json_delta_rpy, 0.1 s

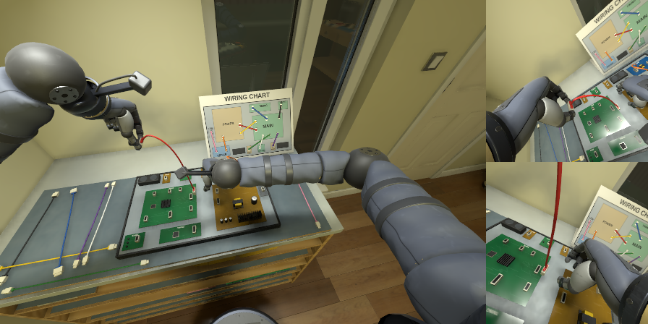R 535 76 127, 8 29 -95, 99 9 11, 20, tips 15 22 124, 16 72 125, 7 43 74, -10 40 66, -22 39 59. L 513 209 337, 0 0 -100, -100 -8 0, 8, tips 15 -32 125, 16 -64 126, 7 -45 63, -10 -43 56, -22 -42 51. Base. Camera 131 -9 625, 70 -8 -71, -11 -99 0

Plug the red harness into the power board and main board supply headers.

{"right": {"position": {"x": -1.7, "y": 3.2, "z": -1.6}, "rotation": {"roll": 0.1, "pitch": 0.5, "yaw": -0.5}}, "left": {"grip": 0.00}}
